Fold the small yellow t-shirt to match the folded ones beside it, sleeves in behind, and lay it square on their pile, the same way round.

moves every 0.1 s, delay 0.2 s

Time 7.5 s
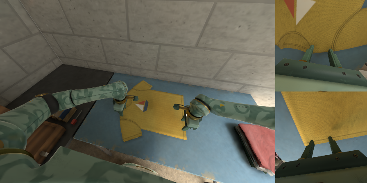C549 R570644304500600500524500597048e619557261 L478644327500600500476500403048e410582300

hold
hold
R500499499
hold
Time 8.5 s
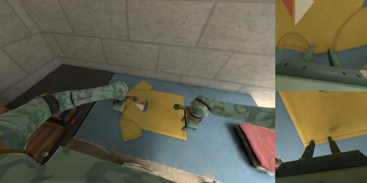C549 R570645304500600500524500597045e619558262 L478645326500600500476500403045e411582300

R501510499 L502510499
R501509499 L501509499
R500507499 L500507498
R501506499 L500506498
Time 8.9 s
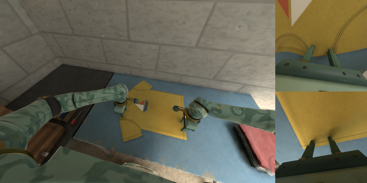C549 R570649303500600500524500597045e618560262 L479648326500600500476500403045e412584300

R501505499500500500500 L500505499
R501504499 L500504499
R501503499 L500503499
hold
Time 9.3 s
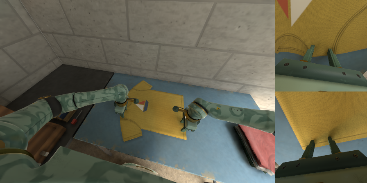C549 R570649304500600500524500597045e619560262 L479648326500600500476500403045e412584300

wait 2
R500503499500500500494 L500503499500500499494
hold
L500502499500500500500
hold
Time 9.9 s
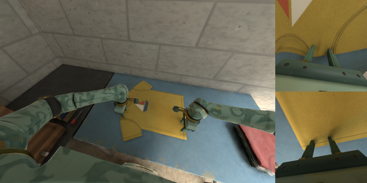C549 R570649304500600500524500597039e619560262 L479648326501600500476500403039e411584300

R501503499500500500494 L500503499500500500494
hold
hold
hold
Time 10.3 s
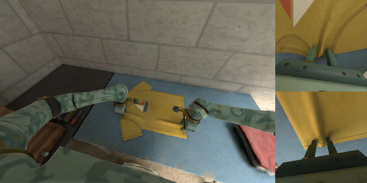C549 R570649304500600501524500597033e619560262 L479648326501600500476500403033e412584300

R501502499500500499494 L499502499500500500494
hold
R500503500 L500503500
hold
R501503500500500500494 L499503500500500501494
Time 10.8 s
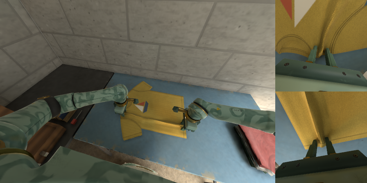C549 R570649303500600501524499597028e619560262 L479648326501600500476500403027e411584299

hold
hold
hold
R501503499500500500494 L499502500500500500494
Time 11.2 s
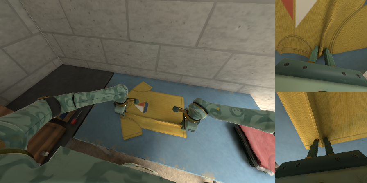C549 R570649304500600501524499597022e619560262 L479648326500600500476500403022e412584300

hold
L500503500
hold
R500503500499500500494 L499503500500500500494
hold
